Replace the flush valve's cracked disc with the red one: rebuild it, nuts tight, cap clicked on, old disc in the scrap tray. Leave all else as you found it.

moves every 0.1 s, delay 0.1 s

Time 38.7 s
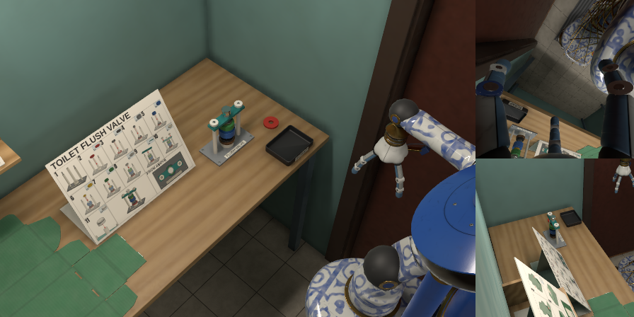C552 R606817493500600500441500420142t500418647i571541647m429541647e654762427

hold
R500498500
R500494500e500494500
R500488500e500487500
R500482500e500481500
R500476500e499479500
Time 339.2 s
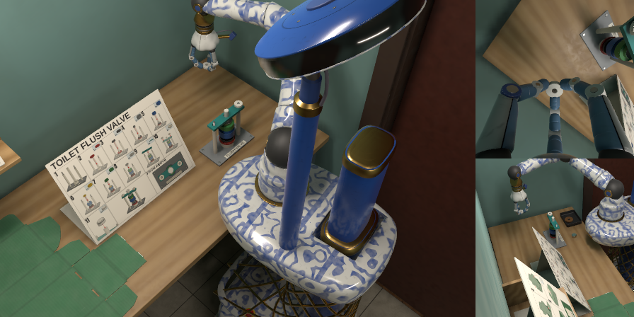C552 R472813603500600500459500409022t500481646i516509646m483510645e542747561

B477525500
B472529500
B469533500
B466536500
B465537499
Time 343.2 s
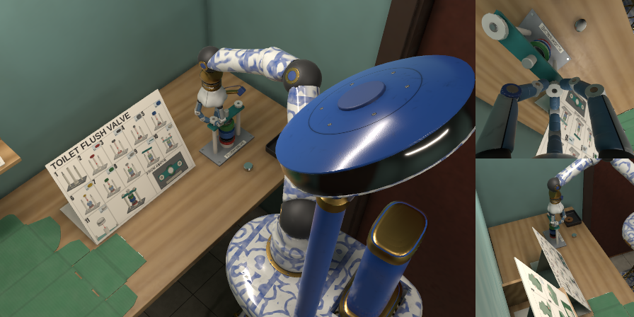C552 R480822549500600500459500409022t500481646i516508646m483509645e539733500

R500501500
hold
hold
hold
R500502500
R500504500499500500500
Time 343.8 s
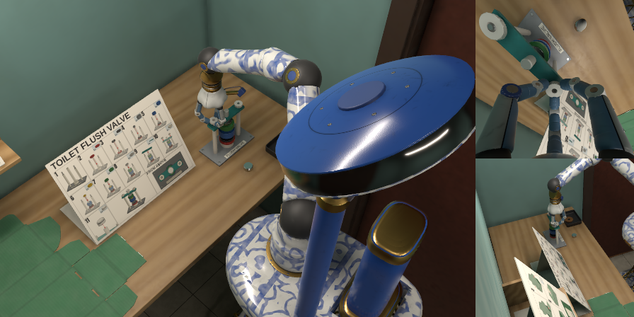C552 R480823549500600500459500409022t500481646i516509646m483509645e539733500

R500505500
R500504500
hold
R499501500
hold
hold
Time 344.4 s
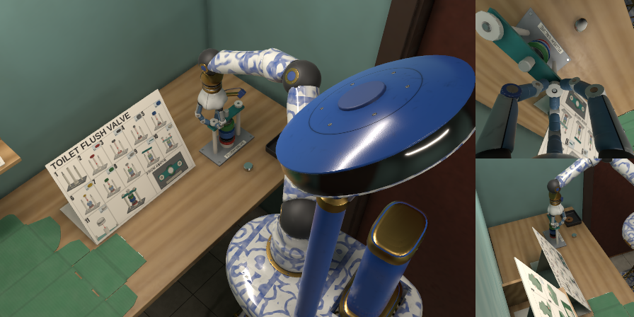C552 R480825549500600499459500409022t500481646i516509646m483509645e539734501

R500501500500523500500
R499501500500545500500
R499501500500554500500
R500501500500556500500e490492494
R500501500500556499500i484492492m514491493
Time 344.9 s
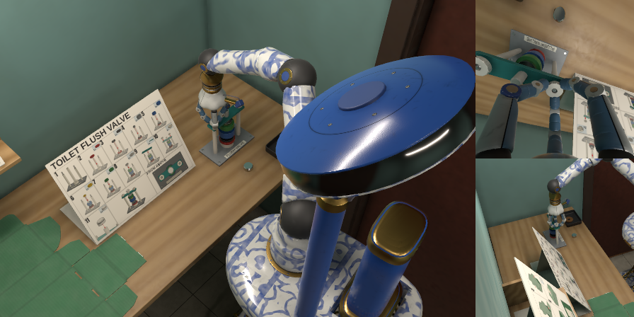C552 R480825549500600500414500448022t500481646i516508646m484509645e536731499

R499501500500555499500
R499501500500556500500
R500501500501556500500e490494494
R500501499500556500500
R500501499500556500500t500512495i486492493m513491493
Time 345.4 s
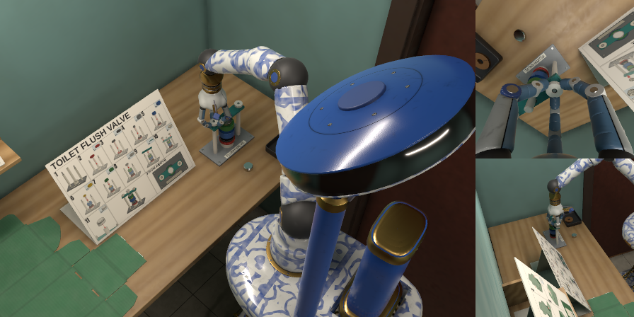C552 R479825549500600500411500545022t500481646i516508646m484510646e530727495

R500501500500556500500
R500501500500556499500
R499501499500556499500t500511495i487493493m512491493
R499501499500555500500t500510495i487493494m511491494
R500501499500555500500i488494494m511492494e490497494
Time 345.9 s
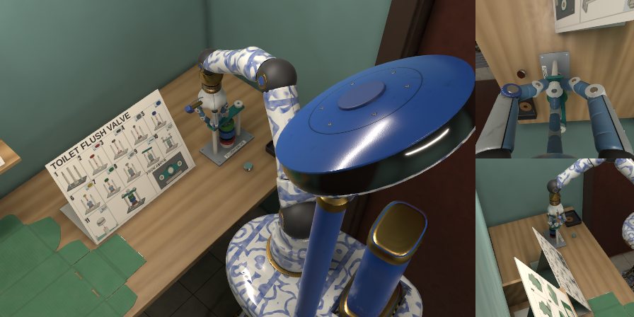C552 R479825549500600500480500598022t500481646i516509646m483510646e523725492

R500501499500556500500t500510496i488493494
R500501499500556499500t500510495i487492493m513491493
R499501499500556499500t500511495i486491493m513490493
R499501499500555500500i485492492
R499501499501555500500i485491492m514489492e489498494
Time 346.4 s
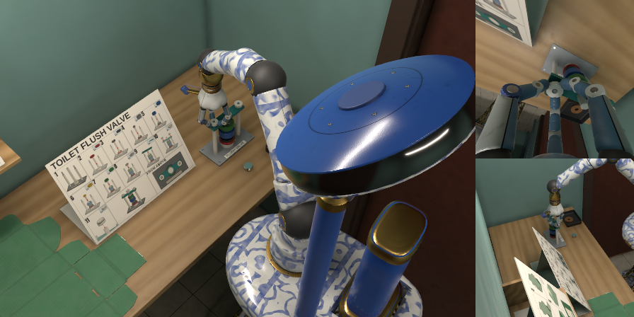C552 R479825549500600499572500569022t500482645i516509646m483510646e516723488

R499501499500556499500
R499500499500556499500
R499500499500555500500i485492492m513490493
R499500499501555500500
R499501499500556499500
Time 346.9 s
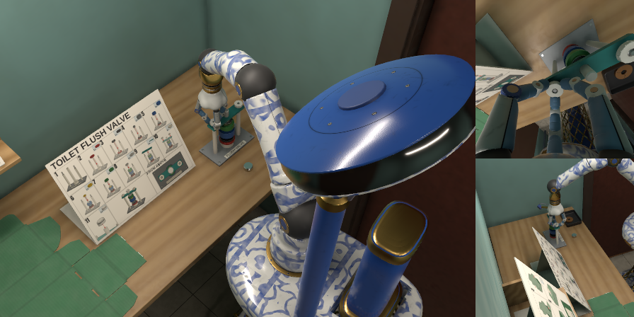C552 R479825549500600500594500467022t500481645i516509646m484510646e510723485

R498500499500552499500e489502495
R498500499500533500500
R499500499500513500500
hold
R499500499500500500500
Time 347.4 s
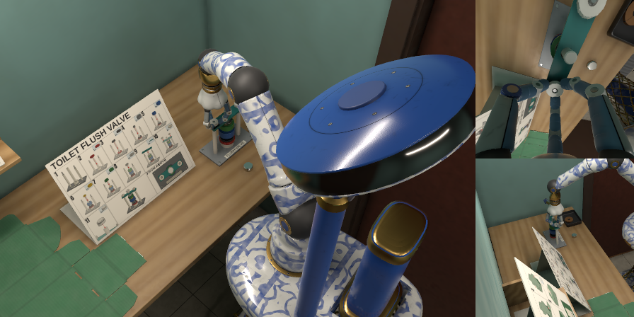C552 R479825549500600500559500419022t500481645i517509646m484510646e505723483

hold
Rt500508496i488494494m509492495
R499499500500498500500t500503499i496498499m503497499
R500497500t500499500i501500500m499500500
R500497500500497500500t500499500i501501500m499501500
R500498500500494500500t500498499i501501499m499501499
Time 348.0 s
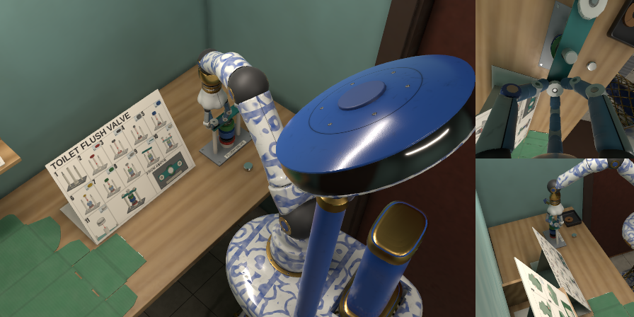C552 R479824549500600500561500421024t500480646i518510647m483511646e506723482

R500499500500476500500i501501499m498501499
R500500500499457500500t500496500i504502500m496502500
R500500500499447500500t500496501i505503500m496502501
R501500500499445501500t500496501i503502500m497501501
R501500499500446501500m498501501
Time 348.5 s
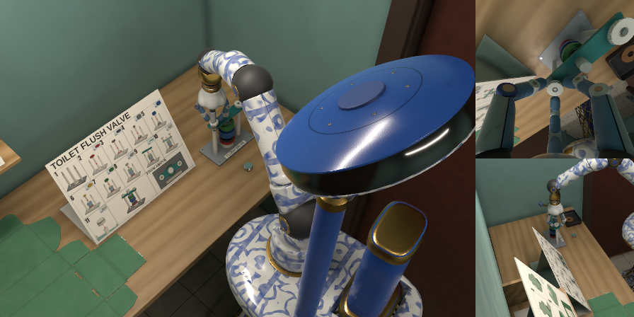C552 R479824549501600500593499463033t500476645i522512646m479513646e509723484

R501500500500446501500e515500507
R500500500500446500500m499500500
R500500500500445500500m499500500
R500500500499445500500t500499501
R500500500499446500500
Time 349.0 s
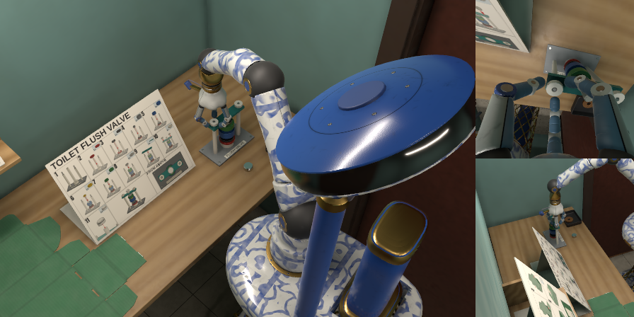C552 R479824549500600500582500558037t500474646i523513646m477513647e515723487

R500500500499446501500e515503508
R500500500499445501500
R500500500500445501500
R499500500500446500500
R500500500500446500500
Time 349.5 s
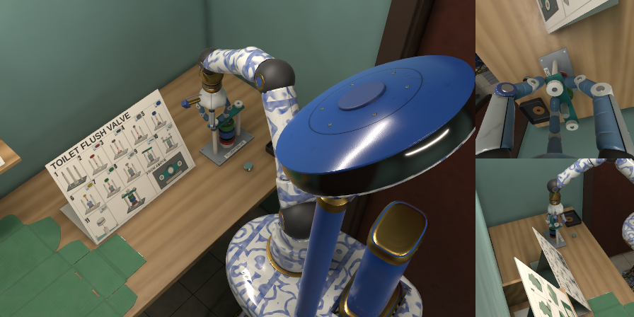C552 R479824549500600500506500600038t500473647i523513646m477513647e522724491

R500500500499445500500e514505509
R500500500499445500500
R500500500500446500500
R500501499500446501500
R500500499499445501500
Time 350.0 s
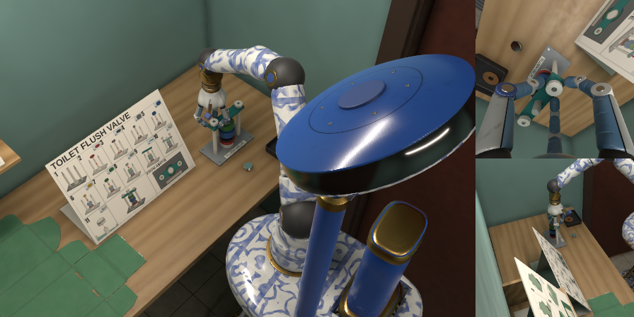C552 R479824550500600500414500551038t500473647i523513646m477513647e528726494

R500500500499445500500e514510509
R500500501500446500500
R500500500500446500500
R500501500500445500500
R499501500500445500500
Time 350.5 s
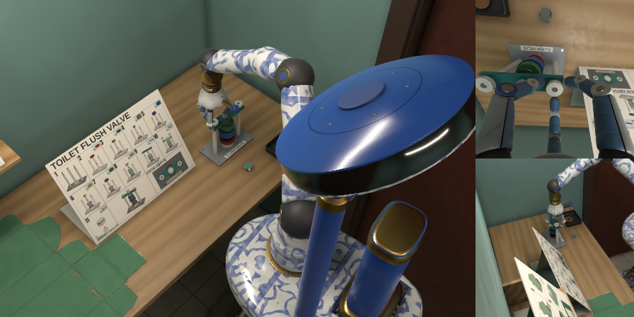C552 R480824549500600500410500456038t500473647i523513646m477513647e535730498

R499501500500449500500
R500501500500468500500e508508506
R500501499500487500500
R500500500
hold
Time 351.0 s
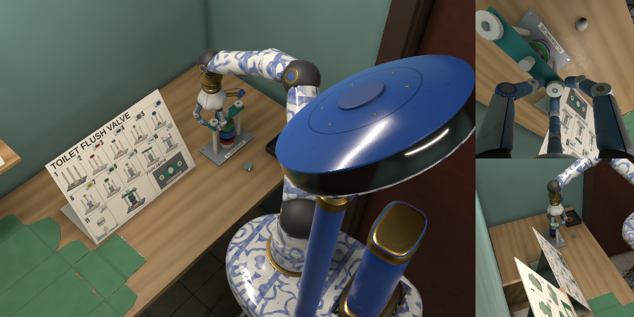C552 R480825550500600500459500409038t500473647i523513646m477513647e539734501

Rt500504500i498499501m503499500
R500500500500502500500t500506500i496498501m504497500
R500500500500503500500t500506500i496498500m504497500
R500499500500503500500t500505500i495497500m504497500
R500499500500503500500t500504498i495497498m505498498
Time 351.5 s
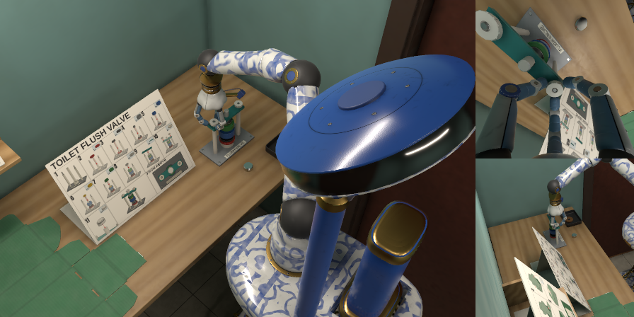C552 R479825549500600500457500410029t500478647i520512647m480511647e539734501

R500500500500503500500t500508496i490494495m509495495
R500500499500506500500t500511495i487492493m512493494
R500499499500523500500t500508497i490494495m508495496
R500499500500542500500i490495495
R500499500500553500500t500509496i489495495m509495496
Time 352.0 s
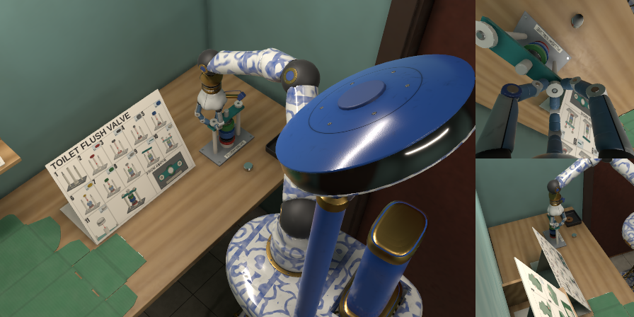C552 R480825550500600500443500418023t500480646i517509646m484509645e538733501

R500499499500555500500t500511495i488494494m510494495
R500499499500555500500t500512495i486493493m512493494e490492493
R500499499500554500500t500512494m513492493
R500499499500554500500i486492492
R500499499500554499500i487492493
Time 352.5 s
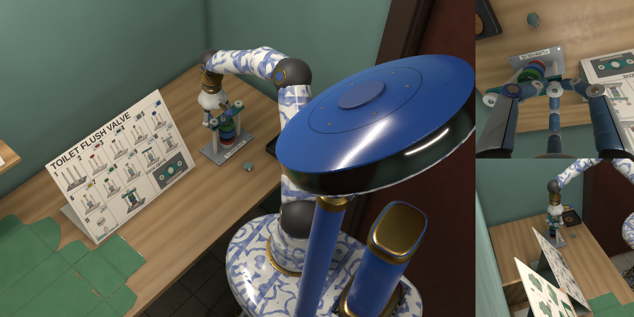C552 R480825550500600500400500502022t500481646i516510646m484509645e532729497

R500499499500555499500
R500499499500555500500e490495494
R500498499501554500500
R500499499501554500500
R499499500500554499500
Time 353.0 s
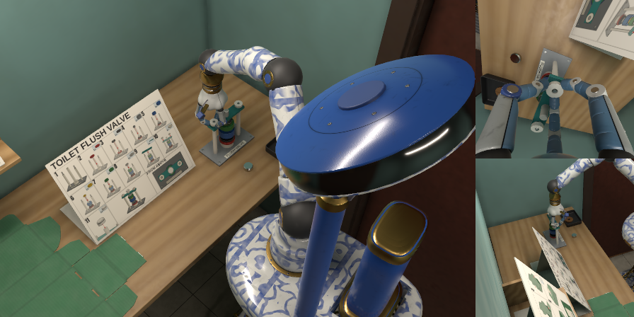C552 R480825550500600500447500585022t500481646i516510646m483509645e526725493

R499498500500554500500
R499498500500555500500e490497494
R500498499501555500500
R500499500501555499500
R500498500500554499500
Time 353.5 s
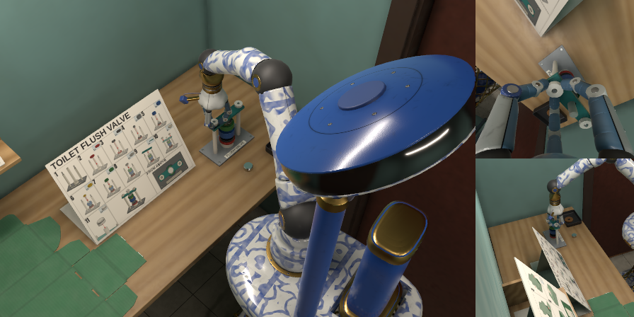C552 R479825549500600500542500591022t500481646i516510646m483509645e519724490

R500498500500554500500t500511495i487491492
R500499500501554500500
R500498500501555500500e490499494
R500498500500555500500
R500498500500555500500
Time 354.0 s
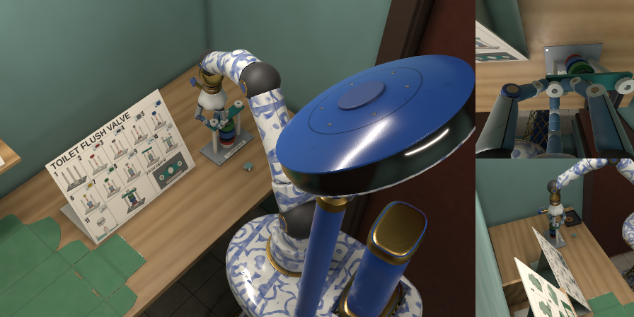C552 R479825549500600500599500515022t500481646i517510646m484509645e512723486

R500498500500554499500
R500498500501554499500
R500498500501551499500
R500498500500533499500
R500498500500513500500
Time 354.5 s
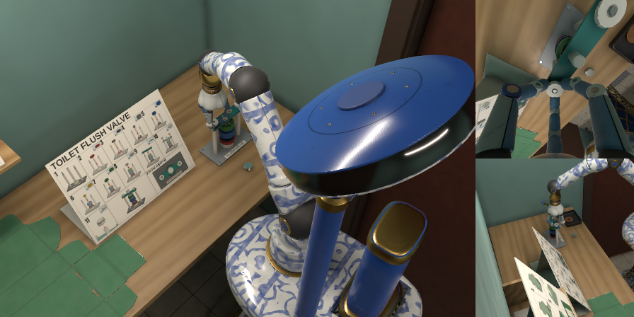C552 R479825549500600500568500427022t500481646i517509646m484509645e505723482

Rt500509496i489492494m511493494
Rt500508497i491493495m509493495
Rt500507497i491494496m508494495
hold
R500498500500499500500t500504499i495497498m504497498
R500497500500498500500t500501500i500500499m501500500
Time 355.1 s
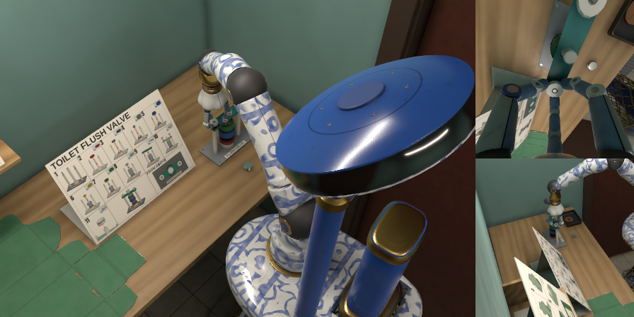C552 R479825549500600500559500420023t500481646i517510646m484509645e505724482

R500496500500497500500t500499500i501500500m499500500
R500497500500497500500t500499500i501500500m499501500e504498502
R500499500500486500500t500498499i501501499m499501499
R501500500500466500500t500497500i502501500m498501500
R501501500500451500500t500496500i503502500m497502500
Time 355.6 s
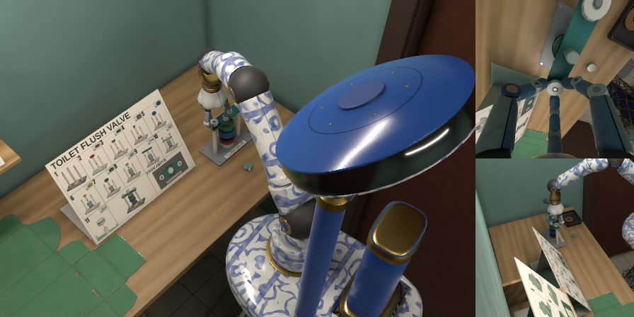C552 R479824549500600500567500426027t500479646i519511646m482510646e506723483

R500500500499446500500
R500500500499446500500t500497500i502501500m497502500
R500500499500446500500i502501500
R500500499500445501500m498501501e516500507
R500500500499445501500
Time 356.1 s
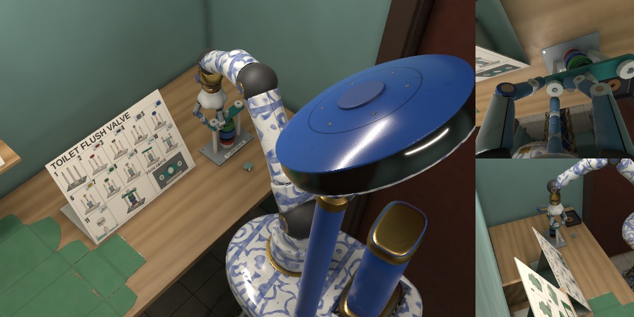C552 R479824549501600500599499511036t500474646i522513646m478513646e511723485

R501500501499446500500
R500500500500446500500
R500500499500446501500
R500500500499445501500
R500500500499445500500
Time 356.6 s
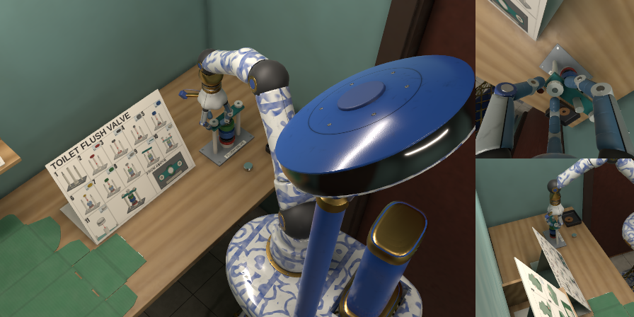C552 R479824549500600500545500590038t500474646i523513646m477513647e518723489

R500500500499445500500e514504509
R500499500500446500500
R500500501500446501500
R499501500499446500500
R500500500499446500500
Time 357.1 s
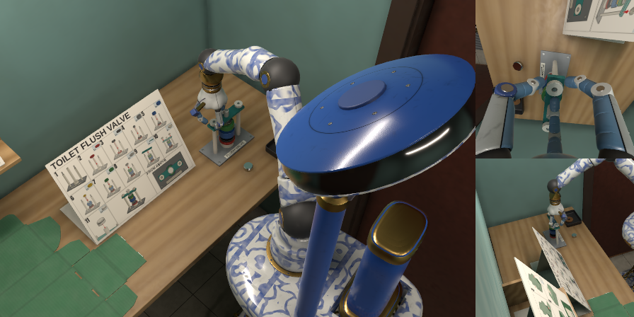C552 R479824549500600500449500586038t500474646i523513646m477513647e525725493

R500499500500446500500e515507508
R500500499500445501500
R500500500499445500500
R500500500499445500500
R500500500500446500500
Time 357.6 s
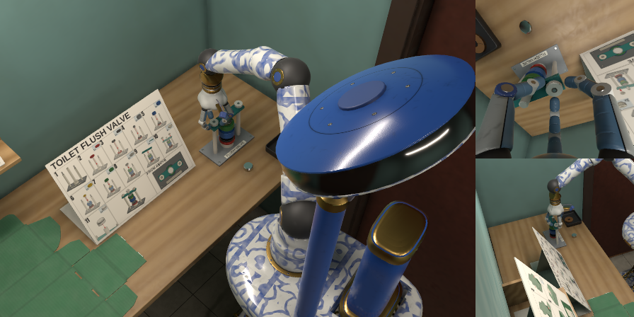C552 R479824549500600500401500514038t500474646i523513646m477513647e532729497

R500501499500446501500
R499501499500446501500
R500501500500445500500e513512509
R500501500500457500500
R500500500500479500500
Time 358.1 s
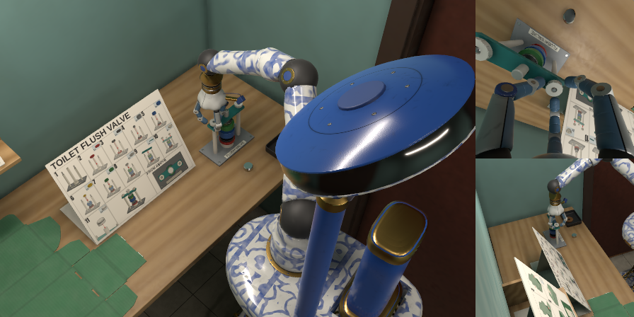C552 R479825549500600500442500418038t500474646i523513646m477513647e538733500

R500500500
R500500500500500500500
hold
hold
R500500500500501500500t500504500i496498500m505498500
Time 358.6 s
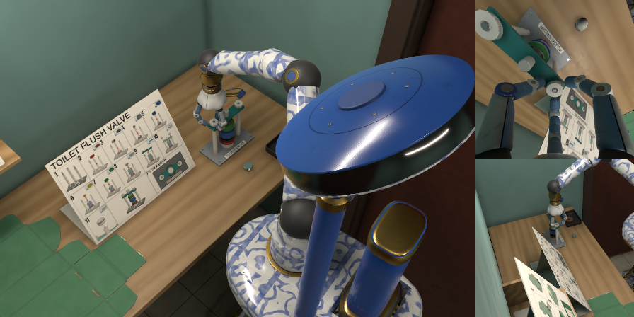C552 R480825550500600500459500409038t500474646i523513646m477513647e539734501

R500500500500502500500
R500500500500503500500t500504500m505497500
R500499500500503500500t500504500i496498500m504497500
R500499500500503500500t500501500i499499500m502499499
R500500500500506500500t500505498i493496497m507496496
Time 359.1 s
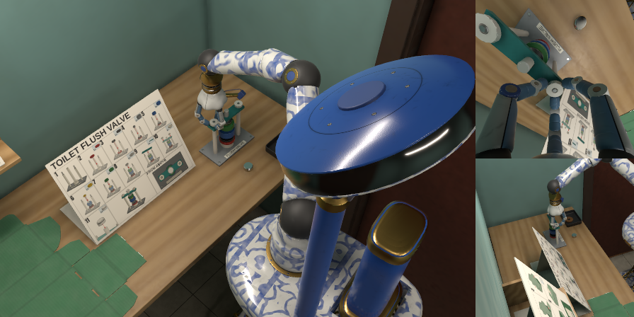C552 R480825550500600500455500410027t500478646i519511646m482510647e539734501

R500500499500523500500t500510496i488493494m512493494
R500500499500543500500t500512495i484492492m515491492
R500499500500553500500t500512495
R500499500500554500500i486493493
R500499500500554499500e490493494
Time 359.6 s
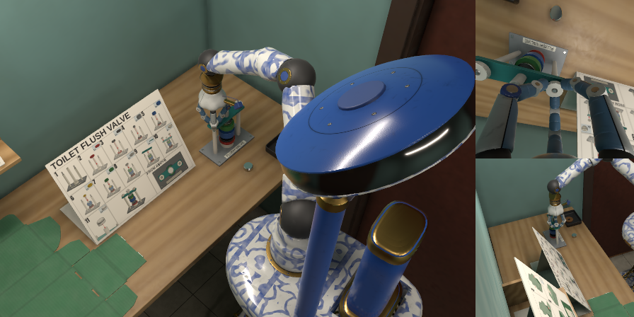C552 R480825550500600500411500454022t500480646i517509645m484509645e535731499

R500499499500555499500
R500499499500555500500
R500499499500554500500
R500499499500554500500
R500499499500554499500
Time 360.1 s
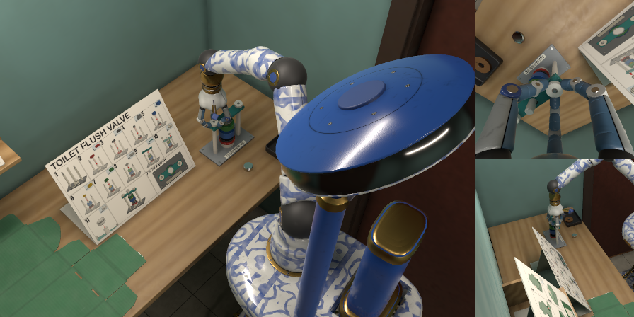C552 R480825550500600499413500549022t500481646i516510645m484509646e529727495

R500499499501554499500e489495493
R500499499501555500500
R500499499500555500500
R499499499500555500500
R499499500500554500500
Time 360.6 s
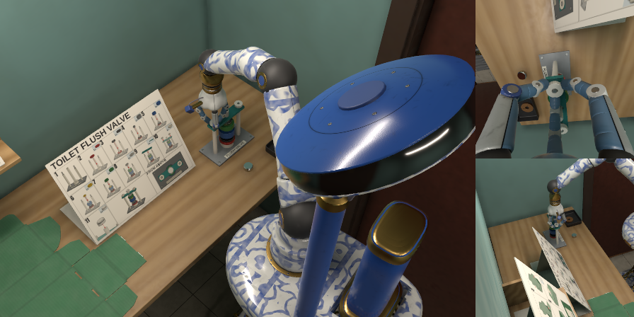C552 R480825549500600499494501600022t500481646i516510645m484510646e523725492

R499499499501554500500
R500499500501554499500e489497494
R500499500500555499500
R500499500500555500500i487491493m514490492
R500499500501554500500
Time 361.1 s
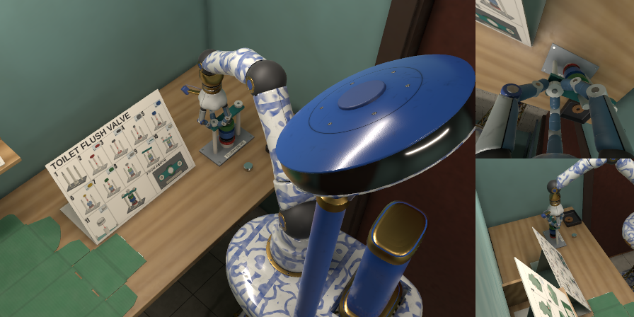C552 R479825549500600499580500560022t500481646i516510645m484510646e516723488

R499499500501554500500
R499499500500554499500
R500498500500554499500
R500499500501555499500e490500494
R500499500501555500500
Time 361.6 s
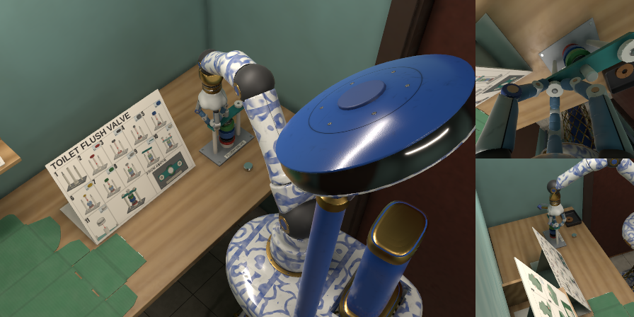C552 R479825549500600499597500476022t500481646i517510646m484509646e509723485

R500498500500550500500
R500498500500532500500
R500499500500512499500
hold
R500498500500500500500
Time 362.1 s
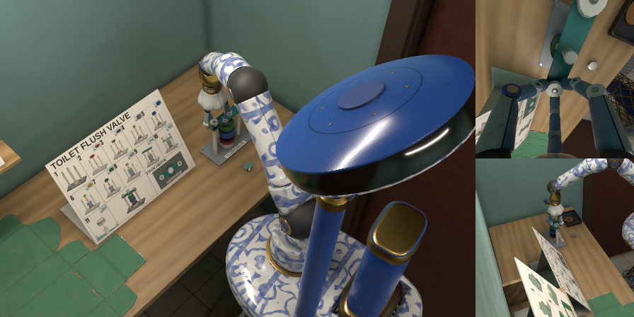C552 R479825549500600499559499420022t500481646i517510646m484509646e505723483

Rt500508496i489494495m510493495
R500497500500499500500t500503499i496498499m504497499
R500496500500498500500t500499500i501500500m499500500
R500497500500497500500t500499500i501500500m499500500
R500498500500493500500t500498500i501500499m499501499
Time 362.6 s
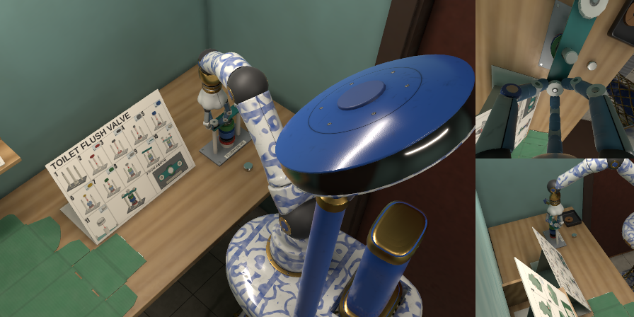C552 R479825549500600500561500421025t500480646i518511647m482510647e505723483

R500500500500476500500t500498499i502501499m499501499
R500500500500457500500t500496500i504502500m496503500
R501500500500448500500t500496500i505503500m495503500
R501500500500446500500t500496501i503502501
R500500499499445501500m498501500e515500508
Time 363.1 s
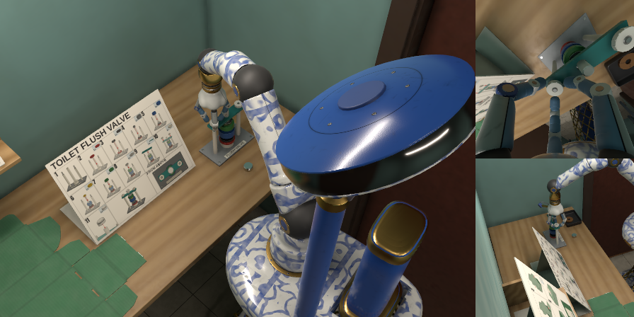C552 R479824549500600500596500471035t500475646i523513646m478513646e508723484

R500500499499445501500
R500500500500446500500
R500500500500446500500
R500500500499445501500
R500500500499446501500e515503509
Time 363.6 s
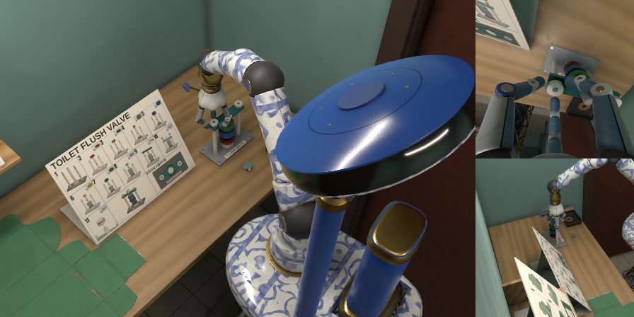C552 R479824549501600500582499557038t500473647i524514647m477513646e515723487

R500500500500446500500
R500500500500445500500
R500500500499445500500
R500500500499445501500
R500500500499446501500
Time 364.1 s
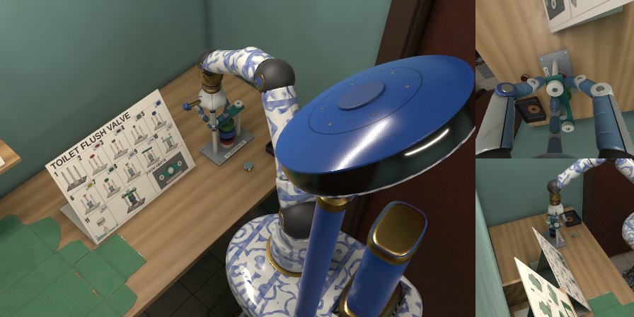C552 R479825549501600500496500600038t500473647i524514647m477513646e522724491

R500500500500446500500e514505509
R499500500500445500500
R500500500500446500500
R500500500499445500500
R500500500499446500500
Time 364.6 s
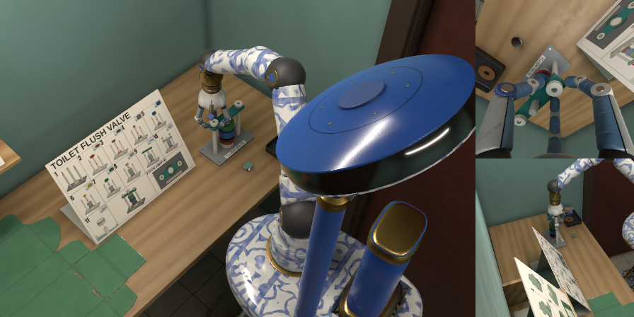C552 R479825549500600500410500543038t500473647i524514647m477513646e528726495

R500500500499446501500
R499500499500445501500e514509508
R500500500500445500500
R500501500500445500500
R500501500500446500500
